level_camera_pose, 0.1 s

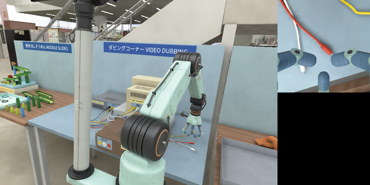R 361 561 934, -2 100 0, 98 2 18, 25, tips 0 -21 133, 18 10 133, -18 10 133. Base. Camera 622, 1 29 96, 100 -4 0
R590640483498600500598502518025t500500500i500500500m500500500 B500500500

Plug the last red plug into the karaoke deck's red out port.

R592644484500600501598500520025
